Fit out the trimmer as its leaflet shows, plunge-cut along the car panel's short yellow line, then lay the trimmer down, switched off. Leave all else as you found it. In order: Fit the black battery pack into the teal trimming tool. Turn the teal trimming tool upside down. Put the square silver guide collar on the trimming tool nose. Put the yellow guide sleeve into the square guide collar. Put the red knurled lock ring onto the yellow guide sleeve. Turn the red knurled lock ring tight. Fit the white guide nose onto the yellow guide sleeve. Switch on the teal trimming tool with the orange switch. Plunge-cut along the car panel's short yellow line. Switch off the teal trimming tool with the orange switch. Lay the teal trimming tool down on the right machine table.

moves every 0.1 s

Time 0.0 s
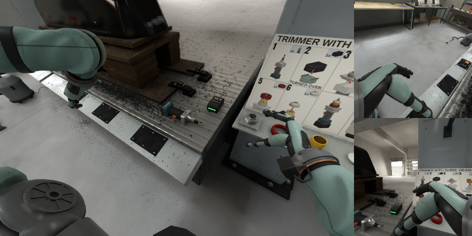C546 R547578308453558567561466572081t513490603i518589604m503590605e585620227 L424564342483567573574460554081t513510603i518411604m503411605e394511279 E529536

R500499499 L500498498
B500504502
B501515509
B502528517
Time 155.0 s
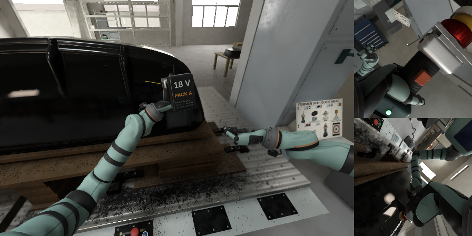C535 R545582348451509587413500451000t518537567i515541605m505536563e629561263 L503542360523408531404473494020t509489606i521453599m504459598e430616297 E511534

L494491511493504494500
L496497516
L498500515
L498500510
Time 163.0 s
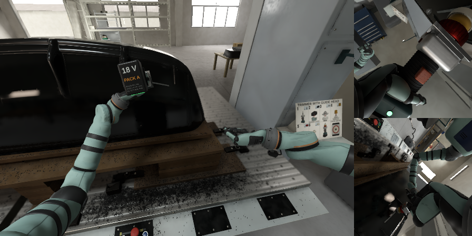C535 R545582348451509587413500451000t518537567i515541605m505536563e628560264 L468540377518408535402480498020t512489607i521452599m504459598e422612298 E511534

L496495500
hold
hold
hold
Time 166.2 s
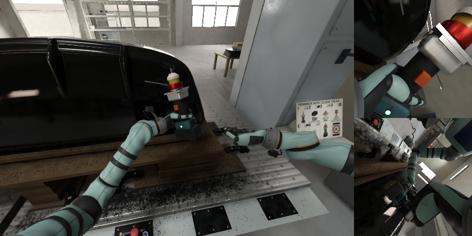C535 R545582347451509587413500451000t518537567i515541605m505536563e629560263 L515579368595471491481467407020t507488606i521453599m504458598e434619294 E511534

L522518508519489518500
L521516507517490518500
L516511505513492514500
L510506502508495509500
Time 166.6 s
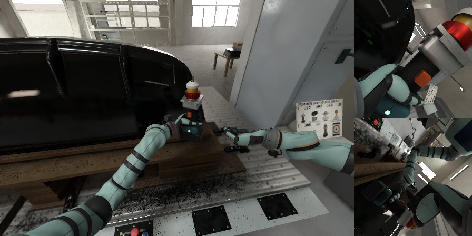C535 R545582347451509587413500451000t518537567i515541605m505536563e628560263 L526591373600499502502493400020t507488606i521453599m504458598e442621294 E511534

L504500500504497505500
hold
hold
hold
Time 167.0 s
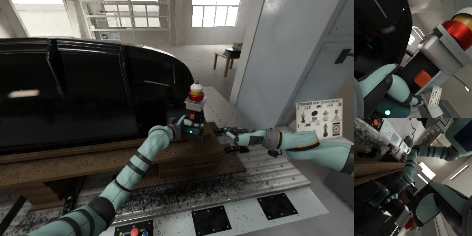C535 R545582347451509587413500451000t518537567i515541605m505536563e628560263 L527592374600502505505497400020t507488606i521453599m504458598e444621293 E511534

hold
hold
L499496498500500502500
L499496499
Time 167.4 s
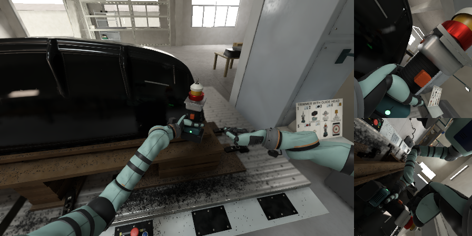C535 R545582347451509587413500451000t518537567i515541605m505536563e628560263 L527592374600502505505496400020t507488606i521453599m504458598e444621293 E511534

hold
hold
hold
R490498501501500500500
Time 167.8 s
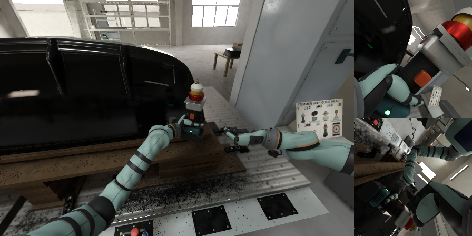C535 R545582347451509587413500451000t518537567i515541605m505536563e628560263 L527592374600502505505496400020t507488606i521453599m504458598e444621294 E511534

R479498506502500501500
R467498511504500502500
R457498515505500502500
R454499516505501502500
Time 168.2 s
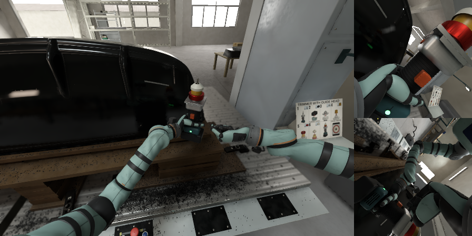C535 R532582353451503587413500451000t518537567i515541605m505536563e622566273 L527592374600502505505496400020t507488606i521453599m504458598e444621294 E511534

R457498516504501503500
R468498515503500502500
R479498513
R490498510
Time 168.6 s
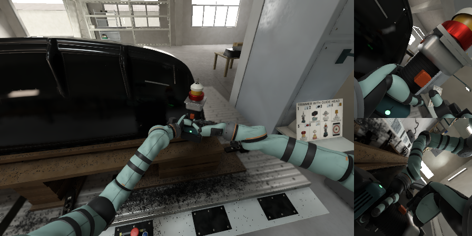C535 R519581359450498587413500450000t518537567i515541605m505536563e612572282 L527592374600502505505496400020t507488606i521453599m504458598e444621293 E511534

R497497509
R501499507
R502501506
R501503504i500498499
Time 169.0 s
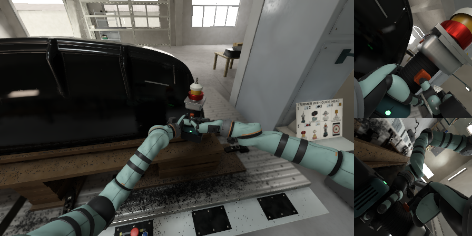C535 R517582364450498587413499450000t518537567i514543605m505536563e609571285 L527592374600502505505496400020t508488606i521453599m504458598e444620294 E511534

R500505502
R500507501i500497499
R500507499i501492498
R499504495i501494498
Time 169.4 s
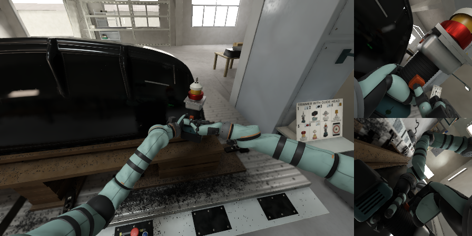C535 R517585364450498587413499450000t518537567i514545606m505536563e609574284 L527592374600502504504495400020t507488606i521453599m504458598e443620294 E511534

R498502490i501493498
R502501485
R508500481i500498499
R510499482i500501500
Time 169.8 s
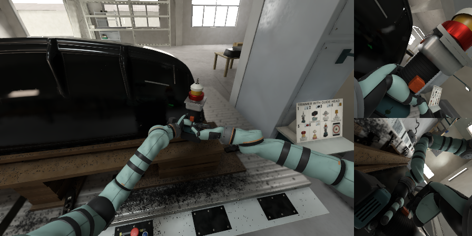C535 R518586360451498587413500451000t518537567i515538604m505536563e612575281 L527592374600502504505496400020t507488606i521453599m504458598e444621293 E511534

R509498486i500502501
R505498492
hold
R499498498
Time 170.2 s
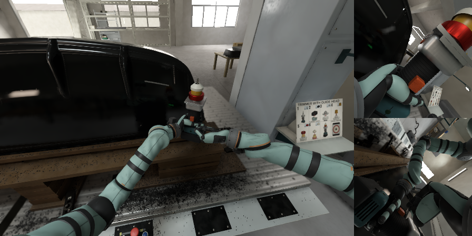C535 R521586356451498587413500451000t518537567i515540605m505536563e615575279 L527592374600502505505496400020t507488606i521453599m504458598e444621294 E511534

hold
R500498497
R506497494 L499496497
R513495492499500499500 L498497496500500503500
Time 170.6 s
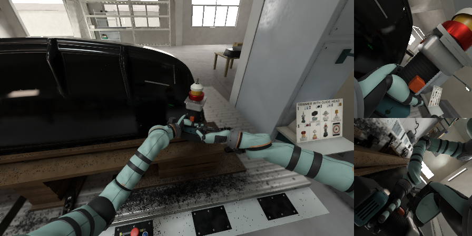C535 R523586355451498587413500451000t518537567i515540605m505536563e616575277 L527592374600502505505496400020t507488606i521453599m504458598e444621293 E511534

R524492488497500498500 L492503494501499506500
R533490484496500498500 L485510491501498509500
R537490482496500498500 L477519486501497513500
R536490483496500497500 L469527483502496517500
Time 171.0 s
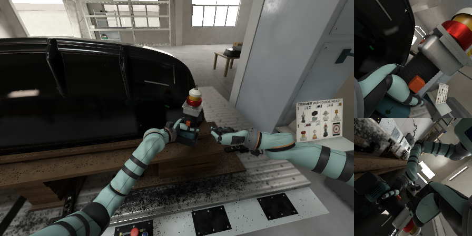C535 R536583350451504587413500451000t518537567i515540605m505536563e624567269 L521598371599514508508498400020t507488606i521453599m504458598e439624289 E511534

R527492487497499498500 L463534480502495520500
R517494492498499499500e506485491 L460538479502495522500
R507496496499500499500 L459539479502495523500
R501498498 L459539480502495523500
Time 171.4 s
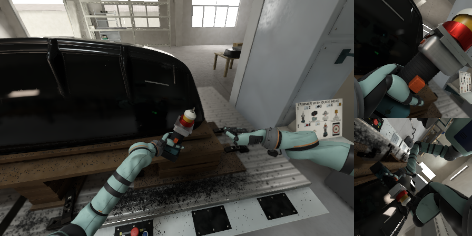C535 R545581347451509587413500451000t518537567i515540605m505536563e628559264 L504617363589542517516505401020t507488606i521453599m504458598e428629277 E511534

L461540480501495523500
L462541480501495523500
L464543481502495524500
L466544483502494524500
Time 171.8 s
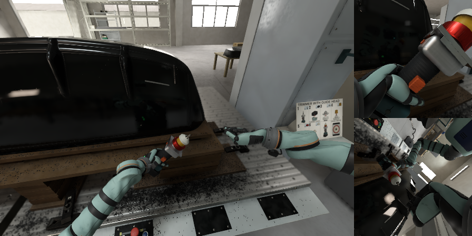C535 R545581347451509587413500451000t518537567i515540605m505536563e629559263 L487637355569568525522514403020t507489606i521453599m504458598e420631263 E511534

L467546485502494524500
L469547487501494523500
L470549488501494523500
L470549488502494524500
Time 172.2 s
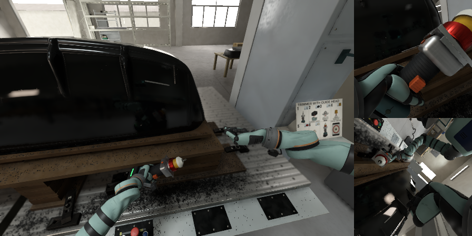C535 R545581348451509587413500451000t518537567i515540605m505536563e629559264 L473660351540586532524524406021t508489606i521453599m504458598e420633252 E511534

L471549489502494523500
L473550490502494522500
L477553492502495521500
L481553495501495519500e523504504
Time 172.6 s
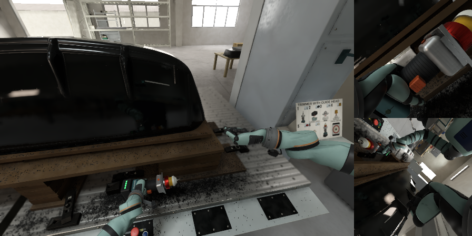C535 R545581348451509587413500451000t518537567i515540605m505536563e629559264 L460685348508593537522535409021t508489606i521453599m504458598e428636246 E511534

L486548497501496516500e516502515
L490541498501497513500e511500522
L493529499500497510500e506499522
L495515499500498506500e504500516
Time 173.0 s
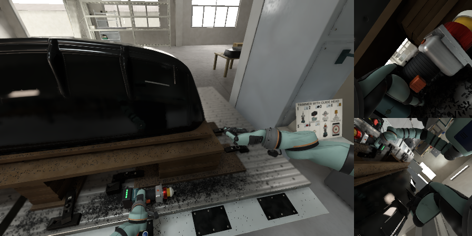C535 R545582348451509587413500451000t518537567i515540605m505536563e629560264 L454704348489592538520540410021t508489606i521453599m504459598e433636254 E511534

L497504498e503500506
L500497497500500501500e501500501
L500495497
hold
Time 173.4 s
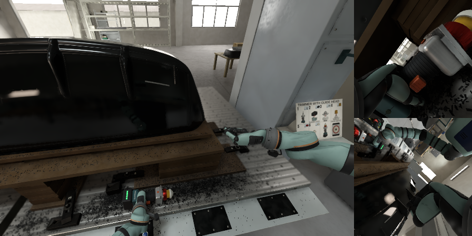C535 R545582348451509587413500451000t518537567i515540605m505536563e629560264 L453708348484591539519541411021t509489606i521453599m504459598e434636256 E511534

hold
hold
R500498499
R501499499
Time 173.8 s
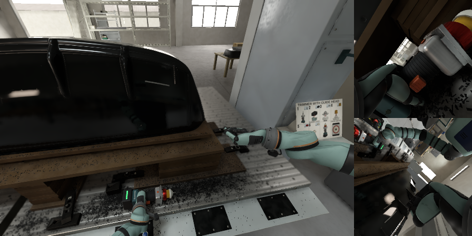C535 R545582348451509587413500451000t518537567i515540605m505536563e629560264 L453708348484591538519541411021t509489606i521453599m504459598e434636256 E511534

hold
hold
hold
R500498498 L501497499499500499500t504501500i497495504m499493505
L501500499t505484499i496503502m500498504
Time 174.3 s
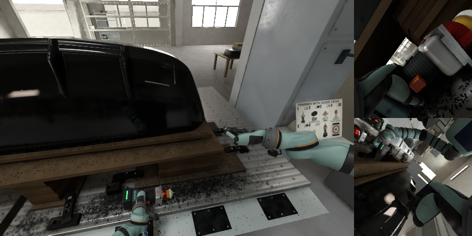C535 R545582348451509587413500451000t518537567i515540605m505536563e629560264 L453708348484591538519541411021t509489606i521452599m504458598e434636256 E511534

L500502498499501498500t505469494i496512497m500502501
L500503498499502498500i498518493m500507496
L500503499t502465489i499526490m501517493
L500503498t502464485i497535486m502524491
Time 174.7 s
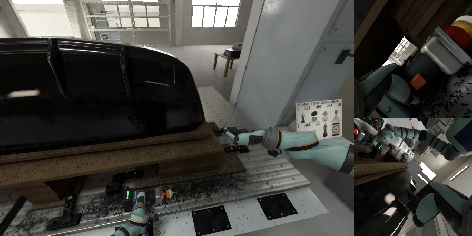C535 R545582348451509587413500451000t518537567i515540605m505536563e629560264 L453711348486591538518540410022t513485606i519448603m504454603e434636258 E511534

R500498498 L501502498t501465486i496534487
L500503497i497531487
L500504497t501462488i497530485m502515492
L500504497
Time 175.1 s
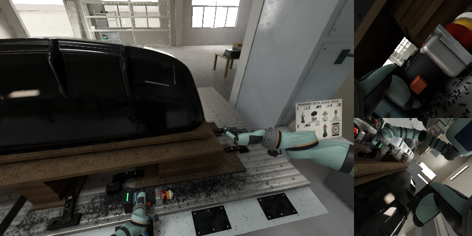C535 R545582348451509587413500451000t518537567i515540605m505536563e628560264 L453712349486591539518541411018t512489603i518453606m503463603e435636260 E511534

hold
Lt501460488i496530484m502514491
hold
Lt500460488i496530483m502515490
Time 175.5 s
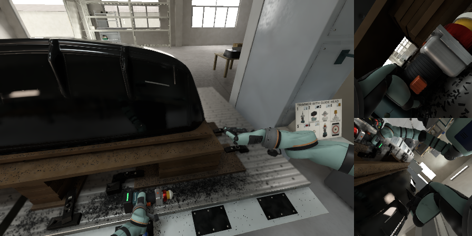C535 R545582349451509587413500451000t518537567i515540605m505536563e628560265 L453712349487591539519541411018t511489603i518453606m504463604e435636260 E511534

L500506498498501499500t499469493i497524489m501511493
L500505497t499489499i499508497m501504498
L500503497t501501500i500499500m500499500
L500501497t501502500i500499500m500499500
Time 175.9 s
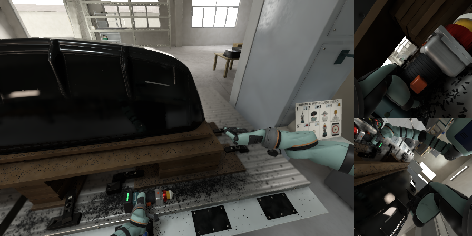C535 R545582349451509587413500451000t518537567i515540605m505536563e628560265 L453712349488591539519541411020t511488603i519450606m504460604e435636260 E511534

L500499497t500504501i500499500m499499500
L500497496t500505501i500499500m500499500
L500496496t500507501i500495500m499493500
L500494496t500513501i500483499m499482501
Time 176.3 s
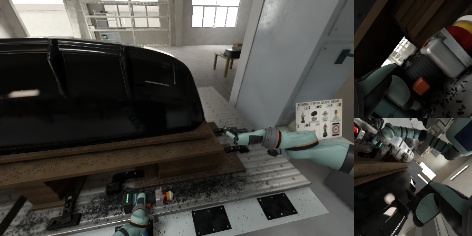C535 R545582348451509587413500451000t518537567i515540605m505536563e628560264 L454711348488592538518540410030t512493603i519446606m504455605e434636258 E511534

L500493497t501518500i500475498m499465499
L500494497t501519498i499475498m499461496
L500495497t501509499i499486499m500477498
L500495498t500501500i499496500m501493500
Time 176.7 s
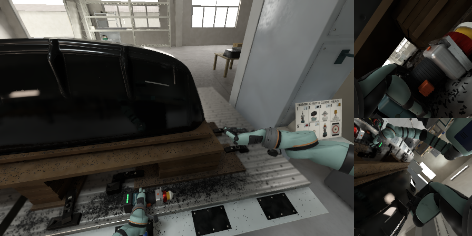C535 R545582348451509587413500451000t518537567i515540605m505536563e628560265 L454709347488592538518540410079t513511603i518421604m503419603e433636256 E511534

L500494498t500495502m501502502
L500492497t500494502i500501501
L500491495t500494501
L501485493t500494500
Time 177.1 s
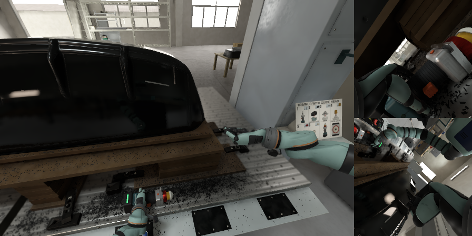C535 R545582348451509587413500451000t518537567i515540605m505536563e628560265 L454706345488592538518539410070t512504605i518421605m503421605e432636253 E511534

L502478491t500495500
L503472488t500496500
L503466486
L503459484
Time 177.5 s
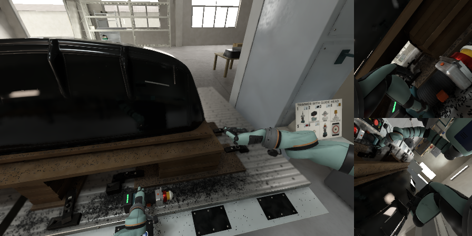C535 R545582348451509587413500451000t518537567i515540605m505536563e628560265 L456693340488592538518539410066t512500605i518422606m504421605e429636244 E511534

L503455483e491497476
L502455483e492497479
L502459484e495497482
L502469488e498498487
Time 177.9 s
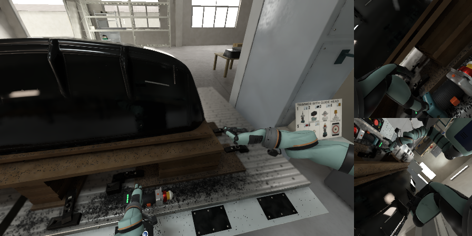C535 R545582349451509587413500451000t518537567i515540605m505536563e628560265 L457676334488592538518539410065t512500605i518422606m504421605e426635234 E511534

L502479492e500499492
L501489496
hold
hold
hold
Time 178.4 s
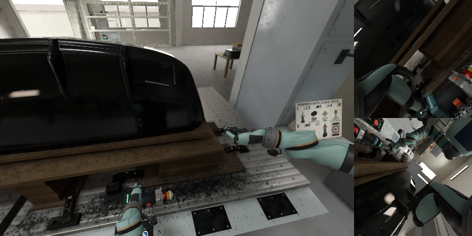C535 R545582349451509587413500451000t518537567i515540605m505536563e628560265 L458671332488592538518539410065t512500605i518422606m504421605e426634232 E511534

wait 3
L500499500
hold
hold
L499499499
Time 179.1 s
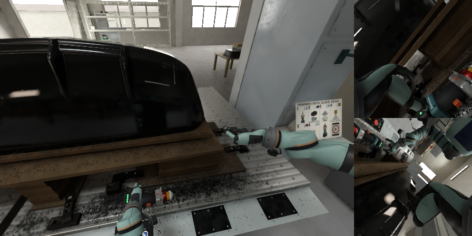C535 R545582349451509587413500451000t518537567i515540605m505536563e628560265 L458671332488592538518540410065t512500605i518422606m504421605e426635232 E511534

hold
hold
hold
hold
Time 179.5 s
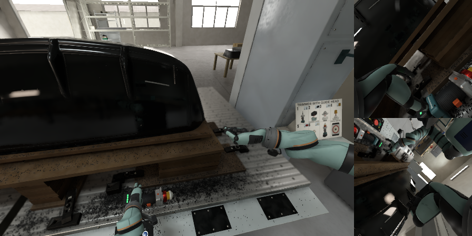C535 R545582349451509587413500451000t518537567i515540605m505536563e628560265 L458671332488592538518540410065t512500605i518422606m504421605e426635232 E511534

hold
hold
hold
hold
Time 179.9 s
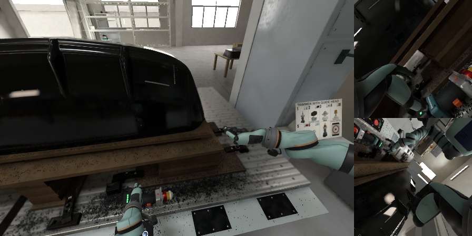C535 R545582349451509587413500451000t518537567i515540605m505536563e628560265 L458671332488592538518540410065t512500605i518422606m504421605e426635232 E511534

done
